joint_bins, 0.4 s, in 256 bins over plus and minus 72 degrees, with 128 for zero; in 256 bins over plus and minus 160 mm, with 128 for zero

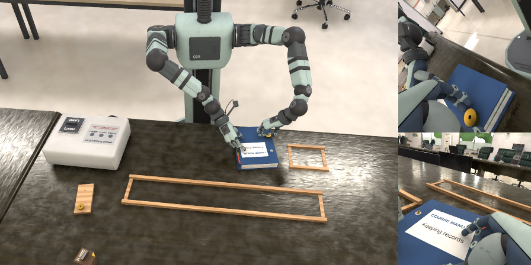R joints 106 3 54 89 17 22 7, 554 138 45, 0 64 -76, 100 1 1, 35, tips 16 7 105, 14 73 106, 5 37 62, -8 34 54. L joints 123 28 5 77 -24 -60 -99, 513 255 49, 0 1 -100, 19 98 1, 34, tips 13 -16 105, 20 -63 105, 6 -63 105, -8 -34 55. Torso joints 593. Base. Camera 1609 -93 1170, -71 3 -71, 5 100 0

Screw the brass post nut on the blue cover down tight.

128 128 128 128 128 128 128 122 128 128 128 128 128 128 128 128 128 128 128 128 143 137 127 154 145 168 154 54 128 125 127 128 131 128 127 131 128 128 128 128 127 128 128 128
